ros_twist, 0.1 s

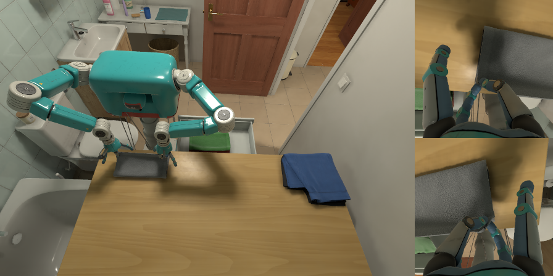R 360 -78 913, 10 7 -99, -82 -57 -12, 0, tips 0 1 121, 81 0 120, 0 15 121, -75 0 122. L 359 172 914, 11 -6 -99, 82 -56 12, 0, tips 0 -2 121, 76 0 121, 0 -15 121, -76 0 122. Base. Camera 884 376 1881, -57 2 -82, -3 100 4

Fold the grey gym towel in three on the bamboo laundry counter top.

right_twist: {linear: {x: -0.041, y: 0.002, z: -0.053}, angular: {x: 0.01, y: -0.09, z: 0.22}}
right_gripper: {position: 0.000}
right_thumb: {thumb_x: 0.000, thumb_y: 0.000, thumb_z: 0.000}
right_index: {index_x: 0.000, index_y: 0.000, index_z: 0.000}
right_middle: {middle_x: 0.000, middle_y: 0.000, middle_z: 0.000}
right_ring: {ring_x: 0.000, ring_y: 0.000, ring_z: 0.000}
left_twist: {linear: {x: -0.041, y: 0.000, z: -0.061}, angular: {x: 0.00, y: -0.04, z: -0.23}}
left_gripper: {position: 0.000}
left_thumb: {thumb_x: 0.000, thumb_y: 0.000, thumb_z: 0.000}
left_index: {index_x: 0.000, index_y: 0.000, index_z: 0.000}
left_middle: {middle_x: 0.000, middle_y: 0.000, middle_z: 0.000}
left_ring: {ring_x: 0.000, ring_y: 0.000, ring_z: 0.000}
cmd_vel: {linear: {x: 0.000, y: 0.000}, angular: {z: 0.00}}
